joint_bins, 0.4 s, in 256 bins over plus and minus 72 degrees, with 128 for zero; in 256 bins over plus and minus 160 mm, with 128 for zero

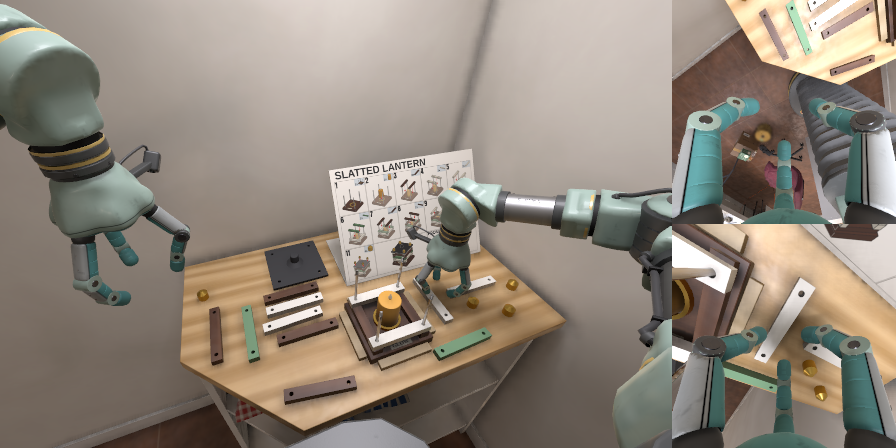R joints 89 68 -105 99 -119 89 -84, 454 -430 56, 0 0 -100, -2 -100 0, 45, tips 0 -30 146, 26 15 146, -26 15 147. L joints 114 29 -91 102 -107 118 -55, 451 108 316, 0 0 -100, 0 -100 0, 63, tips 0 40 147, 35 -20 147, -34 -20 147. Torso joints 375. Base. Camera 107 -33 603, 74 -29 -61, -36 -93 0

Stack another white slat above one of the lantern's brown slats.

123 127 128 126 128 122 130 82 128 128 128 128 128 128 128 128 128 128 128 128 128 128 128 128 114 128 128 128 128 128 128 128 128 128 128 128 128 128
